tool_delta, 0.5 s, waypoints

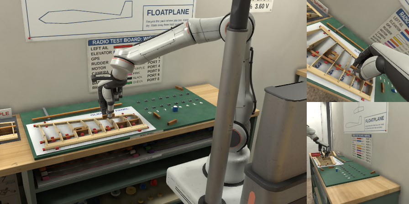R -170 580 1209, 2 100 -1, -47 2 88, 6, tips 21 51 177, 34 78 179, 9 79 178, -14 59 84, -31 57 76. Camera 669, 2 40 92, 100 -4 0

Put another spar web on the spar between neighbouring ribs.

R508491514502500500494t501505499i500497499m500498499r500500500l501500500
